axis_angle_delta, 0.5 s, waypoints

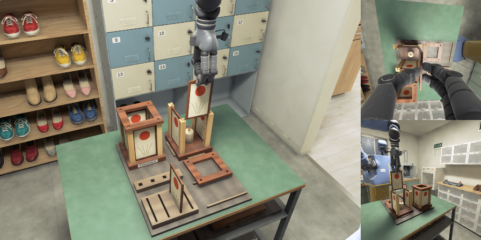R 784 -220 354, -5 7 -100, -98 21 7, 0, tips 0 -11 176, 15 11 178, -15 12 178. Base. Camera 67 369 880, 65 -46 -61, -56 -83 2

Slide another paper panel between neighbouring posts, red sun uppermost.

position: -0.1 1.5 -0.4; rotation: -0.98 0.17 0.00 3.0; gripper: 0.0; thumb: 0.0 1.1 -0.5; index: 0.0 -0.9 -0.4; middle: 0.0 -0.8 -0.3
base: 0.0 0.0 0.0
